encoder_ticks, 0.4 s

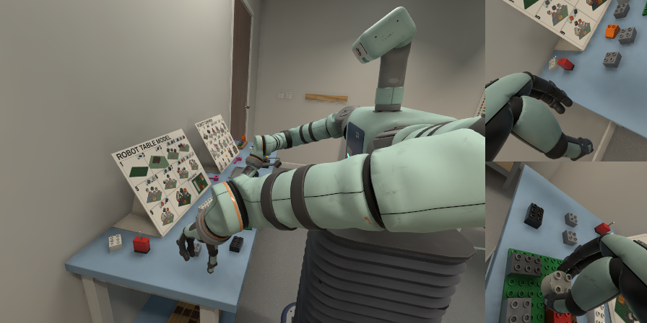R joints 59 40 -58 115 76 -75 42, 423 -3 87, 0 0 -100, 50 87 -1, 28, tips 13 18 105, 17 58 105, 4 58 105. L joints 81 104 -96 118 96 -30 17, 441 373 135, 1 0 -100, -91 41 -1, 46, tips 13 -9 104, 18 -68 105, 3 -68 105. Torso joints 257. Base. Camera 291 714 483, 19 -92 -33, -97 -22 5
2723,2505,1384,3352,2908,1190,2523,28,13,18,105,17,58,105,4,58,105,2972,3232,955,3395,3137,1709,2243,46,13,-9,104,18,-68,105,3,-68,105,257,0,0,2048

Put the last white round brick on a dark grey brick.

2737,2425,1354,3297,2891,1210,2476,12,13,22,104,18,55,105,4,57,104,2972,3232,955,3397,3135,1709,2245,47,13,-9,104,18,-68,105,3,-68,105,257,0,0,2048
